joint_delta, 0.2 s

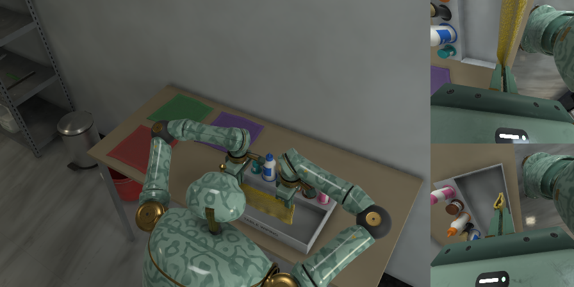R joints 135 31 -91 113 -100 114 -44, 427 -93 225, 1 0 -100, -100 0 -1, 5. L joints 130 33 -86 114 157 -121 34, 429 109 225, 1 1 -100, -100 1 -1, 6. Torso joints 190. Base. Camera -382 -457 1379, 56 45 -70, 57 -82 -8

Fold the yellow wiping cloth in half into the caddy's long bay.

R496509524551515497549495 L515510503555511525530498 B500500500
